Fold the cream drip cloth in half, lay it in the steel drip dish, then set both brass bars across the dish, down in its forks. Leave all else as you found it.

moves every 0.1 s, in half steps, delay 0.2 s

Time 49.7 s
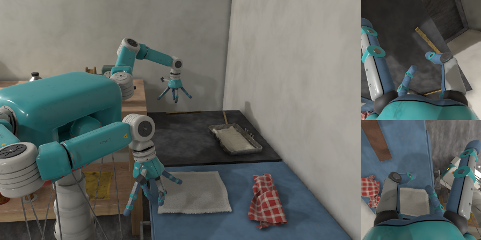C523 R484638428522597487436524573031t500478623i593500611m500522623r407500611e413595394 L494653680500600500476500597030t500522623i596500609m500478623r406500611e435576645

L511506511e522500500
L528510521e548502501
L547516530500502500500e568514502
L554520534
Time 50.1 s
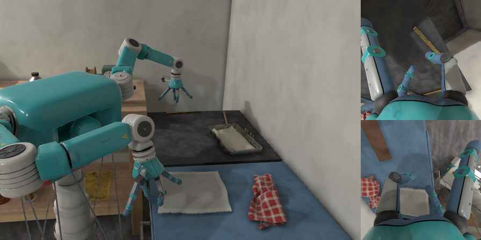C523 R484638428522597487437524573031t500478623i593500611m500522623r407500611e413595394 L497654682500600500476500597030t500522623i596500609m500478623r406500611e440576645

L547516530
L532508522
L515502510
L504500502
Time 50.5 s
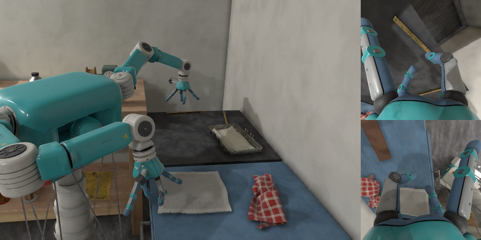C523 R484638428522597487436524573031t500478623i593500611m500522623r407500611e413595394 L507658688500600500477500597030t500522623i596500609m500478623r406500611e454580645

hold
hold
hold
L499516506498500500500
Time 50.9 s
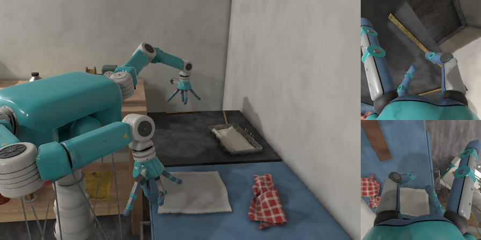C523 R484638428522597487436524573031t500478623i593500611m500522623r407500611e413595394 L507658689500600500477500597030t500522623i596500609m500478623r406500611e455581645

L497532510
R500498502 L499536508
L497528506500500498500e502522504
L499520506500502498500e483546512
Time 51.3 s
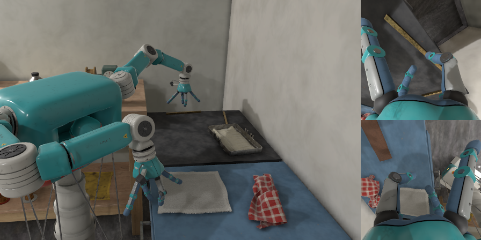C523 R484638428522597487436524573031t500478623i593500611m500522623r407500611e413595394 L507663690500600499477500597030t500522623i596500609m500478623r406500611e458583645

L497526506e472570515
L496538504500498500500e481568510
L498542502e492560503
Re500504500 L500536500e498552498
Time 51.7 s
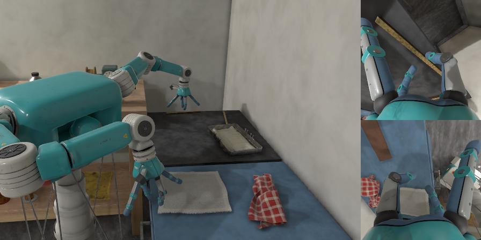C523 R484638428522597487436524573031t500478623i593500611m500522623r407500611e413595394 L507670691501600499477501597030t500522623i596500609m500478623r406500611e453595647

L500528500e498542498
L500514500e498522498
Lt500500501m500501500
L498508500t500496500m500505500
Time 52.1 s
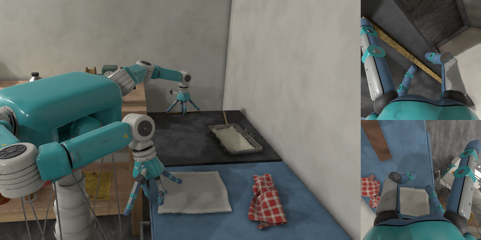C523 R484638428522597487437524573031t500478623i593500611m500522623r407500611e413595394 L507675691501600500477500597029t500521623i596500609m500479623r406500611e453603646

hold
Lt500495500
Lt500494500m500506500
Lm500507499
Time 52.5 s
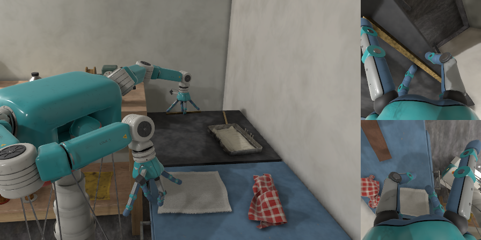C523 R484638428522597487436524573031t500478623i593500611m500522623r407500611e413595394 L507675691501600500477500597028t500521624i596500609m500479624r406500611e453603646

Lt500493499m500506499
Lt500493499m500506499
Lt500493499m500501499
Lt500492499
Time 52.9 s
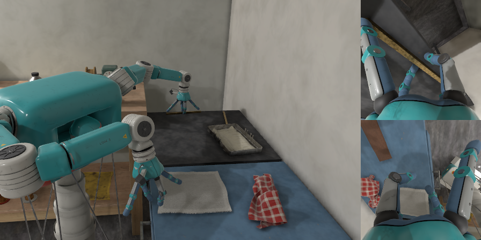C523 R484638428522597487436524573031t500478623i593500611m500522623r407500611e413595394 L507675692500600501477499597021t500518624i596500609m500484624r406500611e453603646

Lt500492499
Lt500491499
Lt500490498
Lt500489498
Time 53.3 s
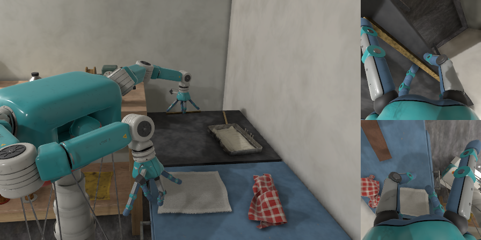C523 R484638428522597487437524573031t500478623i593500611m500522623r407500611e413595394 L507675692500600502477498597019t500517625i596500609m500484623r406500611e453603646

Lt500488497
Lt500488497
Lt500485493m500510496r498500498
Lt500474483i498500502m500526484r501500500
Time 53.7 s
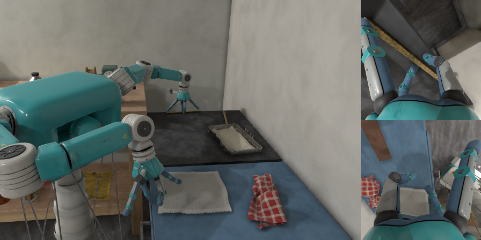C523 R484638428522597487437524573031t500478623i593500611m500522623r407500611e413595394 L507674692500600502477498597018t500515627i596500609m500484623r406500610e453603647

Lt500468474i495500504m500536470r503500503
Lt500470475i493500505m500536467r505500504
Lt500472477i494500504r505500503
Li495500504r505500503
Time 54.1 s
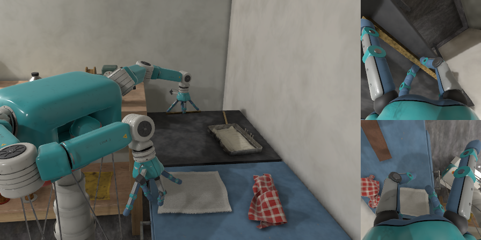C523 R484638428522597487437524573031t500478623i593500611m500522623r407500611e413595394 L507675692500600501477499597005t500506622i592500612m500488621r409500613e453603646

Li495500504r506500504
hold
hold
hold
